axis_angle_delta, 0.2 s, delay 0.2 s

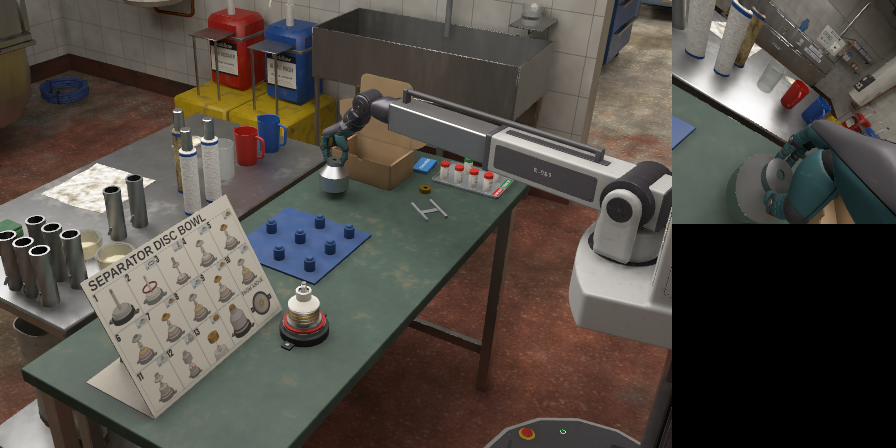R 876 -284 116, 0 0 -100, 94 -34 0, 37, tips 15 17 122, 24 69 123, 6 69 123, -8 29 71, -16 30 62. Base. Camera 96 1568 1077, 33 -80 -51, -92 -39 1

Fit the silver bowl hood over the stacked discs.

position: -2.4 9.6 2.6; rotation: 0.02 0.01 1.00 9.8; gripper: 2.2; thumb: 0.1 1.8 -0.4; index: -0.2 -1.0 -0.2; middle: -0.1 -0.8 -0.2; ring: 0.0 -0.1 -0.6; little: 0.0 0.1 -0.3
base: 0.0 0.0 0.0
